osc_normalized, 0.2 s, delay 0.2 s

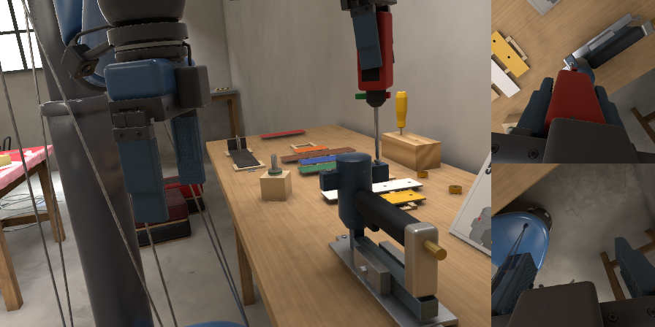R 323 -504 214, 0 0 -100, 0 -100 0, 94. L 545 -221 310, 10 -5 -99, -41 -91 0, 46. Base. Camera 483 -848 328, -23 94 -25, 97 21 -11

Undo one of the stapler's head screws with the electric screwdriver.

[0.000, 0.000, 0.000, 0.000, 0.000, 0.000, -1.00, -0.004, 0.003, 0.006, 0.000, 0.000, 0.000, 0.23, 0.000, 0.000, 0.000]
